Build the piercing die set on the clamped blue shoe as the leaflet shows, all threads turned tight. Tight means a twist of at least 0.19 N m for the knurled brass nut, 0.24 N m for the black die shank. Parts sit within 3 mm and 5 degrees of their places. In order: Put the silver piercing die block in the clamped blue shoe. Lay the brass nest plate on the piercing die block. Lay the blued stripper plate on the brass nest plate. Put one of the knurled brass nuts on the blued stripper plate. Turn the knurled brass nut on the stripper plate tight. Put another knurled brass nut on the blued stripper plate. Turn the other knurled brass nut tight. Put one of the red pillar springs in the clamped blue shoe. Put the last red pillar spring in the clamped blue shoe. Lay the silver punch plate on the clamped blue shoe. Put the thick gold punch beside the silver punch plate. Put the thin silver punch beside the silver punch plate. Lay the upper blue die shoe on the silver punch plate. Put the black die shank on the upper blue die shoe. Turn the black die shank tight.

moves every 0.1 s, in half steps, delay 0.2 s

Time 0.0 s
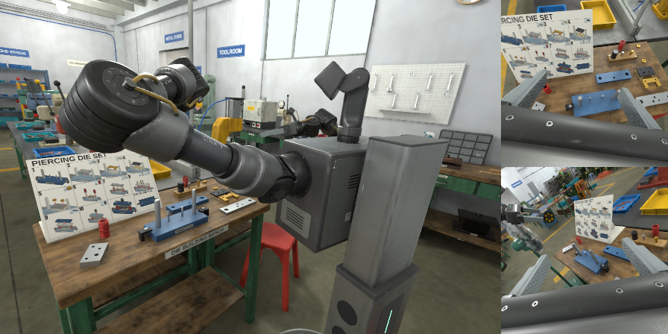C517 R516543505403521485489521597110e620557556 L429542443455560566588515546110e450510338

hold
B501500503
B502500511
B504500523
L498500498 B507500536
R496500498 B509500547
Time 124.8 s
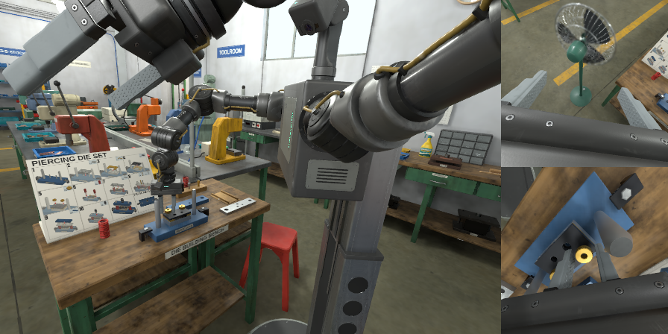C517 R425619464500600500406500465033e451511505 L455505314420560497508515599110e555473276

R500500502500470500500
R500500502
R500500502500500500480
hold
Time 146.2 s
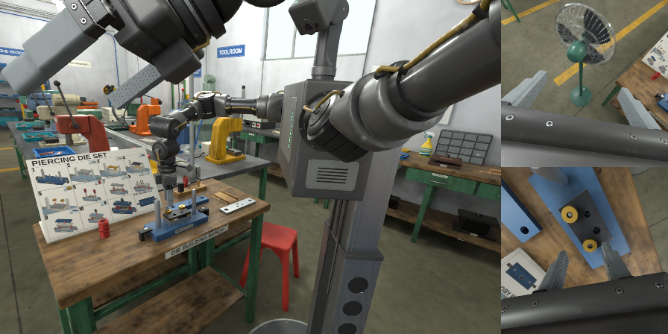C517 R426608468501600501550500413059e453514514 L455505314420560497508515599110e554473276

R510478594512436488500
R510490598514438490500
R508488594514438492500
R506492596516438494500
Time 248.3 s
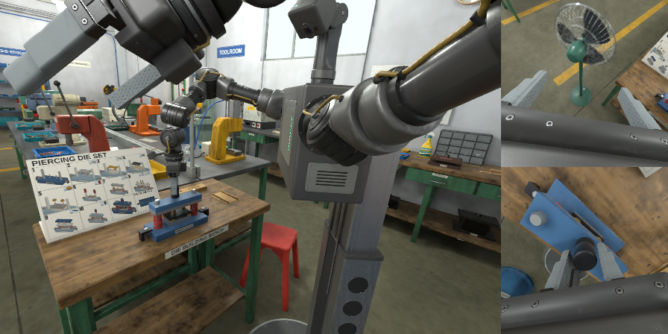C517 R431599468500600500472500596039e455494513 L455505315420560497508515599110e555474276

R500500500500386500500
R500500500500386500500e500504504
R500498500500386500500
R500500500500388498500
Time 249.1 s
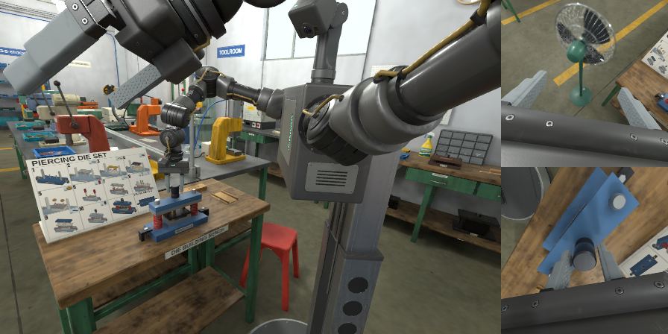C517 R431599468500600500403500474039e455493512 L455505314420560497508515599110e555474276

R502500500500430498500
R502500498500470500500
R500500500500494500500
R500500502500500500480
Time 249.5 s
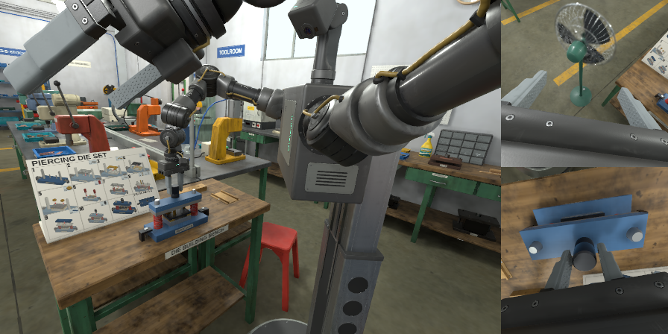C517 R431599468500600500442501418039e456492511 L455505314420560497508515599110e555474276

hold
hold
hold
hold
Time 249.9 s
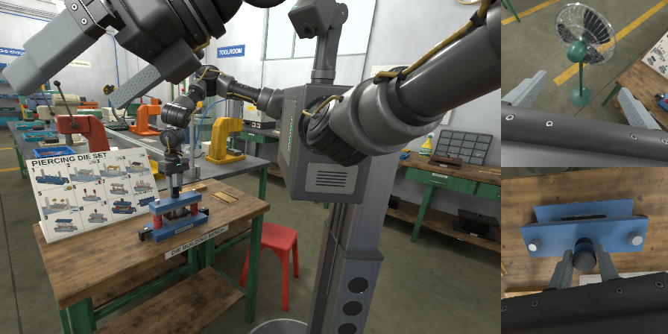C517 R431599469500600500443500418032e456492511 L455505314420560497508515599110e555474276

hold
R500500500500544500500
R500500500500586500500
R500500500500612500500
R500500500500612500500
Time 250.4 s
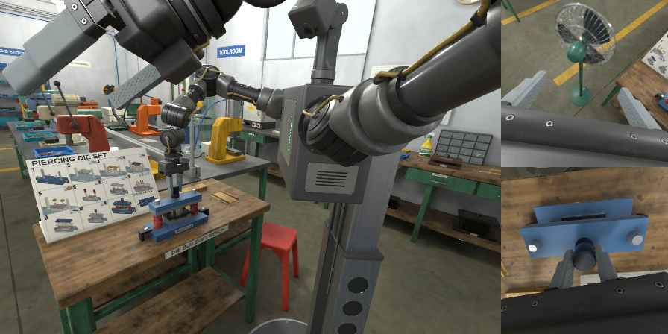C517 R431599468500600500437501423031e456492512 L455505314420560497508515599110e555474276

R500500500500614500500
R500500500500614500500
R500500500500614500500e500514512
R500500500500614500500
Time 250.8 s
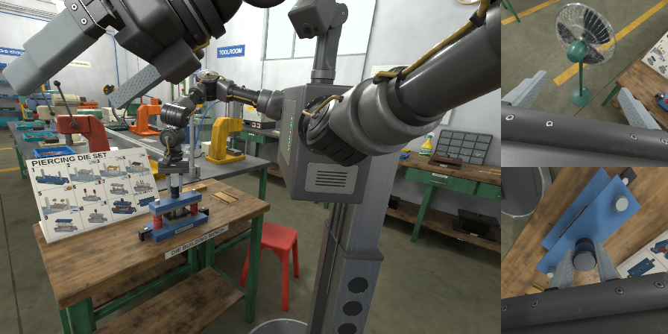C517 R431599468500600500401500488031e455497515 L455505314420560497508515599110e555474276

R500500500500614500500
R500500500502616500500
R500500500502614500500
R502500500502614500500
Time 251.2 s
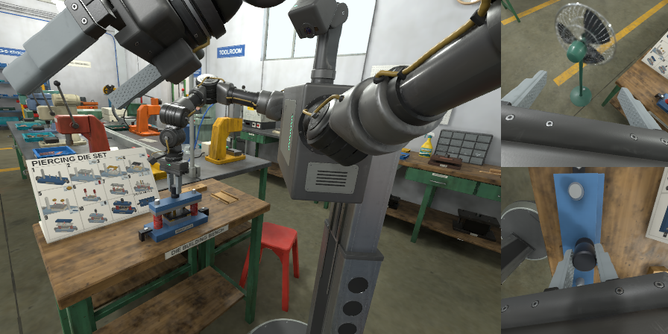C517 R431599468500600500426500568031e455502518 L455505314420560497508515599110e555474276

R502500500502614500500
R502500500502614500500e500508504
R502500500502614500500e498492492
R502500500502614500500
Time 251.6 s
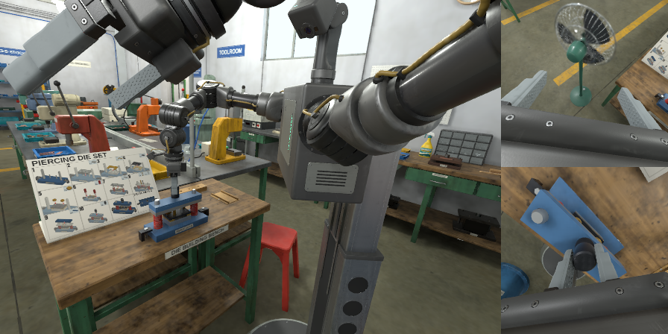C517 R431599468500600500495500600031e455506519 L455505315420560497508515599110e555474276

R502500500502614500500e498504496
R500500500502614500500e500494498
R500500500500612498500
R502500500502614498500e498502494
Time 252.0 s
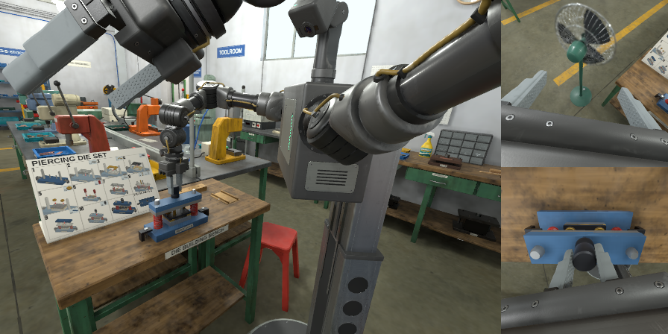C517 R431599469499600500558500581031e455505519 L455505314420560497508515599110e555473276

R502500500502614498500e498498494
R502500500500614498500
R502500500500614498500e500500500
R500500500500614498500e500492498
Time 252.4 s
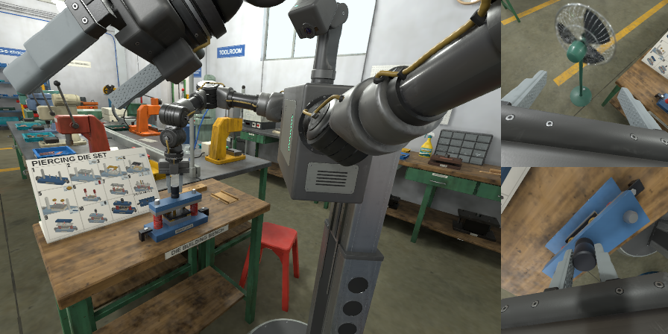C517 R431599469500600500600500509031e455505519 L455505315420560497508515599110e555473276

R500500500500614498500
R500500500500616498500e500502502
R500500500500614498500e500498500
R500500500500606500510
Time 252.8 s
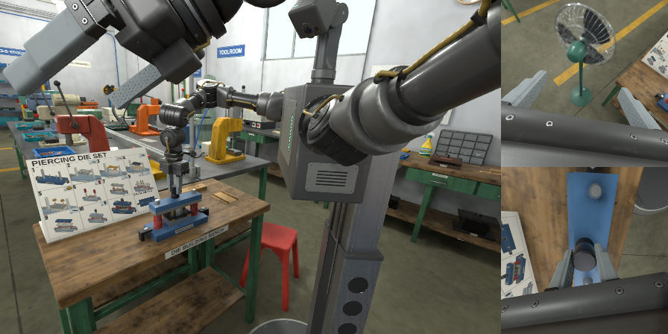C517 R431599469500600500583501444031e455505518 L455505314420560497508515599110e555474276

R500500500500572500508
R500500500
hold
R500500500500492500500
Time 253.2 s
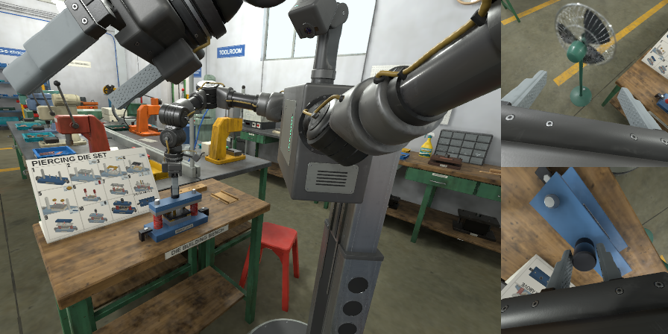C517 R431599468500600501530501405039e455506519 L455505314420560497508515599110e555474276

R500500500500456500500e500486494
R500500500500418500500
R502498500500392500500
R502500500500386498500
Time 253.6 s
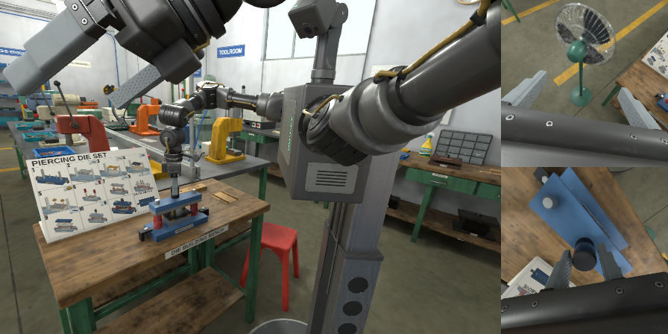C517 R431599469500600500544500410039e455504518 L455505315420560497508515599110e555474276

R500498500500386500500e500476488
R500500500500384500500
R500500500500384500500
R500500500500386500500e500480486
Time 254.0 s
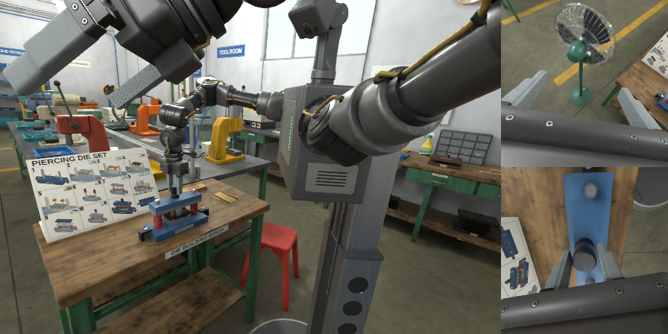C517 R431599469500600500590500456039e455501517 L455505314420560497508515599110e555474276

R500500500500388500500
R500498502500388500500
R500500502500386500500e502478488
R500500500500386500500e502484494
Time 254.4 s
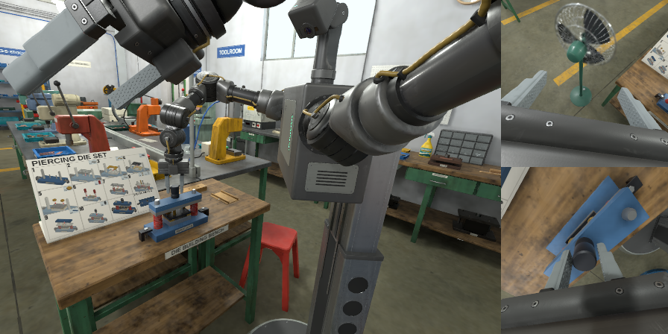C517 R431599469500600501591500541039e455496514 L455505314420560497508515599110e555474276

R500500500500386500500e500496498
R502500500500388500500
R500500500500388500500e500502502
R500500500500386500500
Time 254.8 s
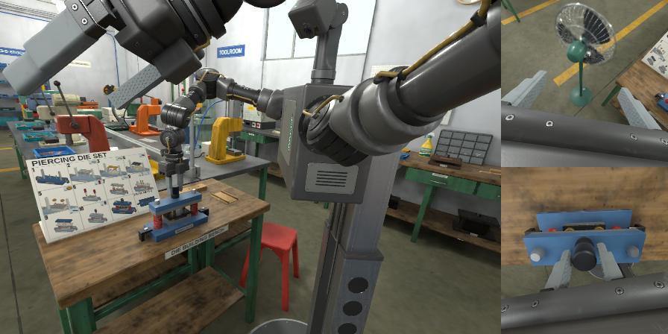C517 R431599468500600501545500589039e455494513 L455505314420560497508515599110e555474276

R500500500500386498500
R500498502500386500500e500500502
R500498500500386500500
R500500500500386500500e500508508
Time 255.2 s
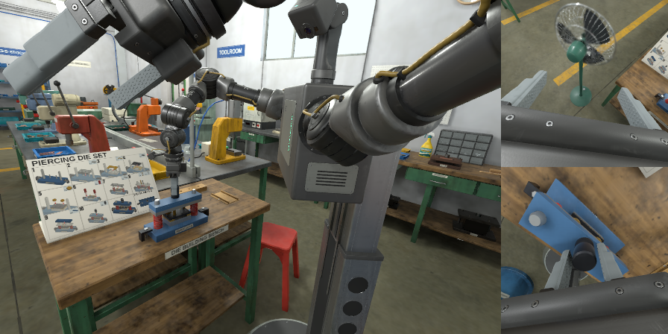C517 R431599469500600501462499593039e455493513 L455505315420560497508515599110e555474276

R500500500500384500500
R500500500500386498500
R500500500500386498500e500500502
R500500500500388500500
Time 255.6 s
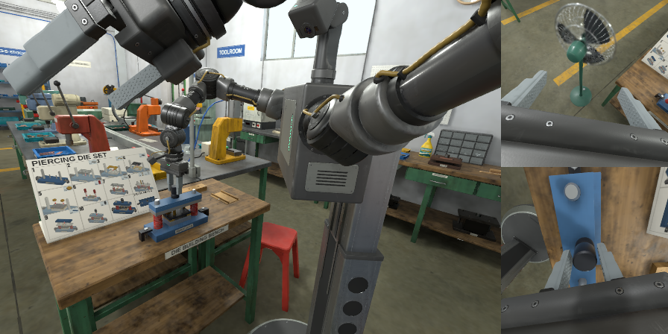C517 R431599468500600500413500548039e455494513 L455505314420560497508515599110e555474276

R500500502498386500500e500506506
R500500502500386500500e500502502
R502500500500388500500
R502500500500392500500
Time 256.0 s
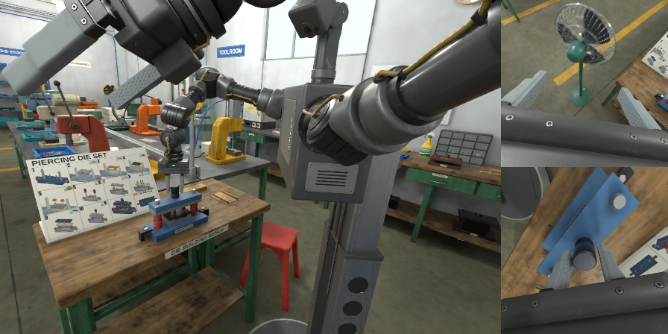C517 R431599469500600500406500465039e455494513 L455505314420560497508515599110e555473276

R500498500500428500500
R500500500500468498500
hold
R500500500500500500480
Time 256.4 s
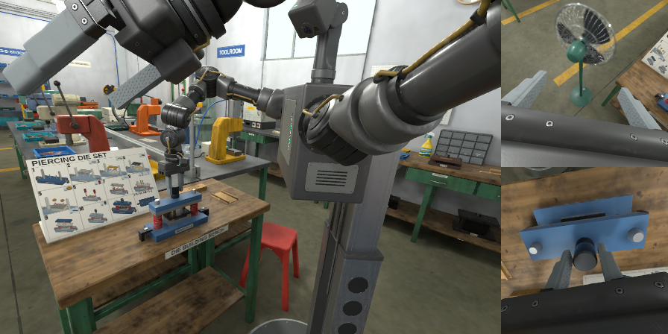C517 R431599469500600500441500419039e456493512 L455505314420560497508515599110e555474276

hold
hold
hold
hold
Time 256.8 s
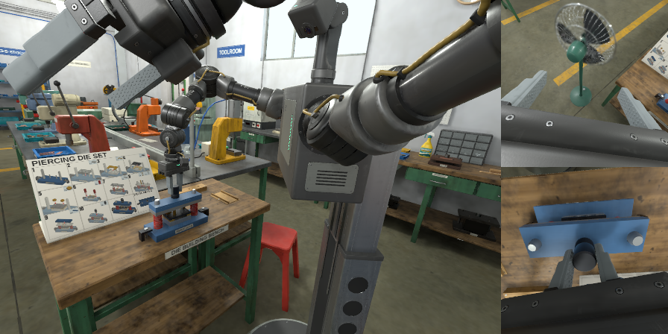C517 R431599469500600500443500418032e455492512 L455505315420560497508515599110e555474276

hold
R500500500500544500500
R500500500500588500500
R500500500500614500500
R500500500500616500500e500516512
